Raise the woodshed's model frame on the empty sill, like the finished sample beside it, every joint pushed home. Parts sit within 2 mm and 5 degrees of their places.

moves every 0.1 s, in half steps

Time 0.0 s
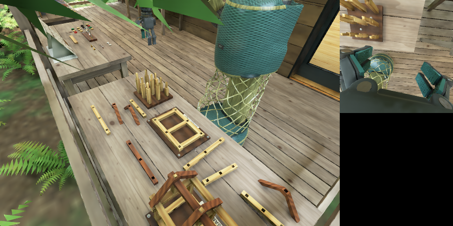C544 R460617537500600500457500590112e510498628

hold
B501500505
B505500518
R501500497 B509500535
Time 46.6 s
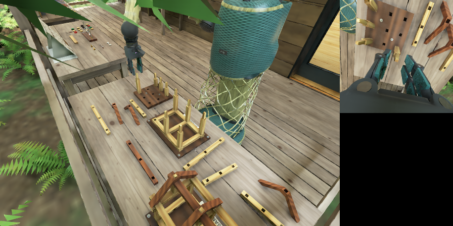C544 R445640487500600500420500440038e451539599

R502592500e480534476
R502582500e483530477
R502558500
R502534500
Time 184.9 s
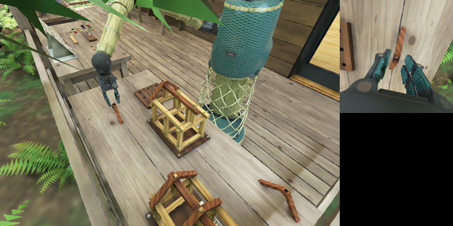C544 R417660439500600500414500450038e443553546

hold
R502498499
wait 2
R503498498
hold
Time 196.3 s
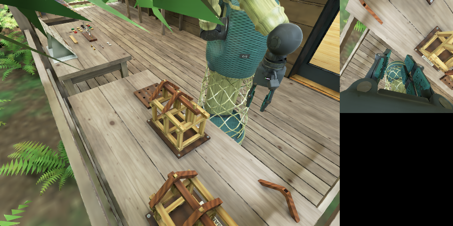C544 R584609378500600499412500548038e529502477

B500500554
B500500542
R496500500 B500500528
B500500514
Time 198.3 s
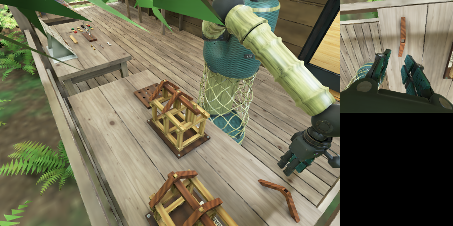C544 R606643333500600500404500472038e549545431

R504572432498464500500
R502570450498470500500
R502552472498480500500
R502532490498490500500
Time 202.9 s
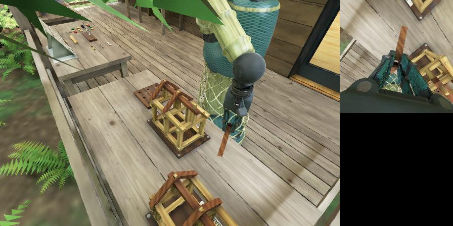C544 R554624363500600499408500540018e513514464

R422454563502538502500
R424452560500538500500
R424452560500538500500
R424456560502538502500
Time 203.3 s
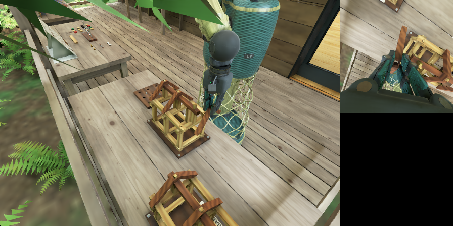C544 R535612378500600499426501567018e505505481

R428466556502536502500e476474566
R440488546502528502500
R454512534502518502500
R474526518
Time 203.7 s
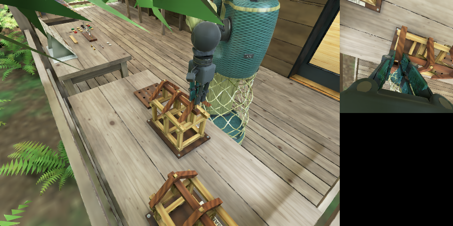C544 R524612388499600500439499579018e501501492

R492524506500504500500
R500514502
hold
hold
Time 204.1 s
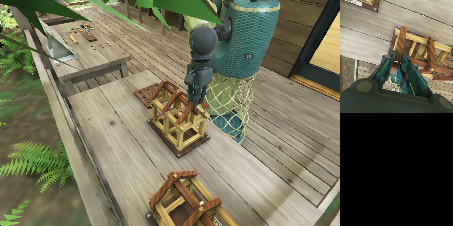C544 R523614388499600500440500580018e500501492

hold
hold
R502500500
R504502500498500500500
R502506500
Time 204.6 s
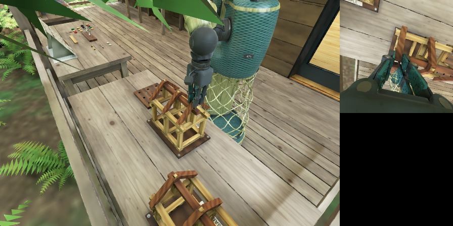C544 R523615388499600499440500580018e500501492

R500508500
R500506500
hold
R500500502
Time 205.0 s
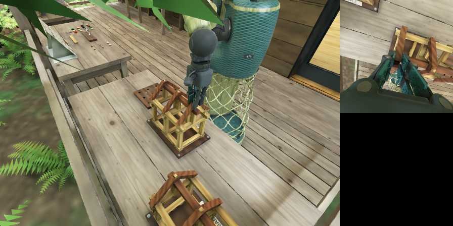C544 R523616388499600499440500580018e500501492

hold
R500502500
R500514500e492506494
R500528500
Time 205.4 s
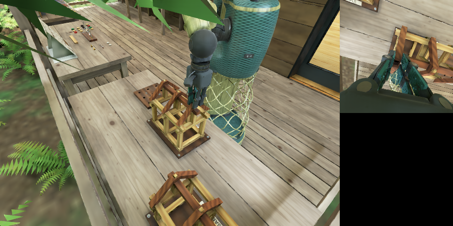C544 R523617388499600499440501580018e500502491

R500534500
R500532500
R500524500
hold
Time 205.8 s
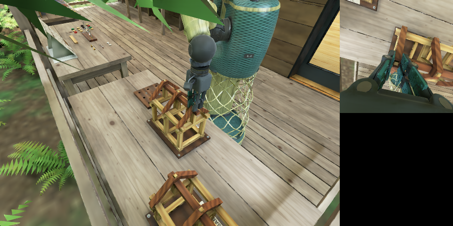C544 R523621388499600499440501580018e500503489

R498514502
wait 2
R500506500
R500502500
R500500502
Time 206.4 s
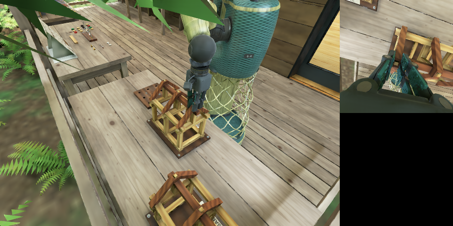C544 R523621388499600499440501580018e500503490

R500500502500500500520
hold
hold
hold
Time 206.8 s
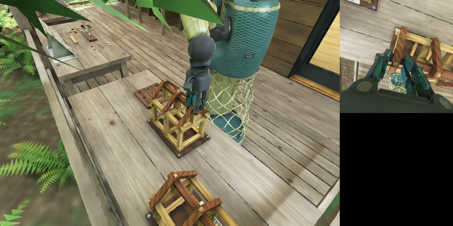C544 R523621388500600499440501580038e500503490

hold
hold
R500488500
R500472500500500500532
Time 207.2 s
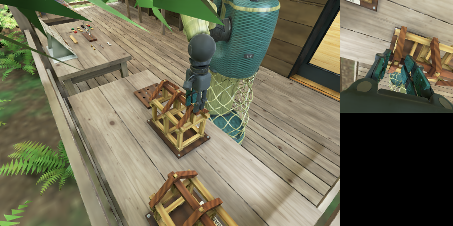C544 R523619388499600499440501580038e500502490

R502446502e498490524
R504426506e498484532
R512418516e504478542
R518424530e506474548
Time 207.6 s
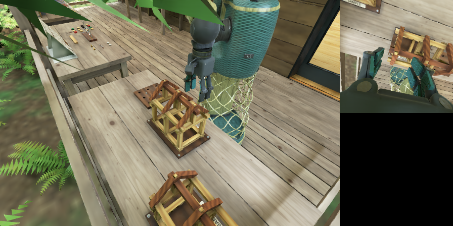C544 R524604390500600498440501580070e500499497

R522442542
R522460544
R518478534
R512488520
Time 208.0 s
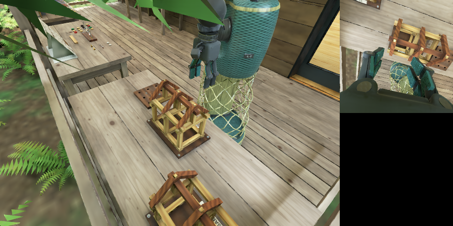C544 R528596398500600498440501580070e501494507

R506496510
hold
hold
hold
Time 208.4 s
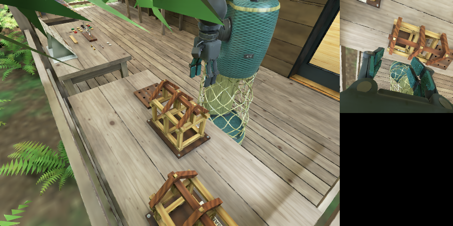C544 R529596399500600499440501580070e502493508

hold
hold
hold
hold
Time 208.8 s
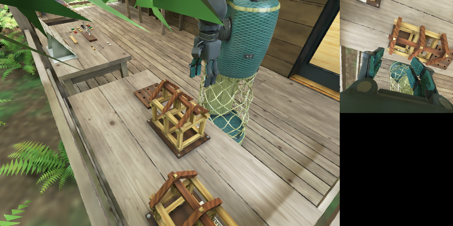C544 R529596399500600499440501580070e502493508

done
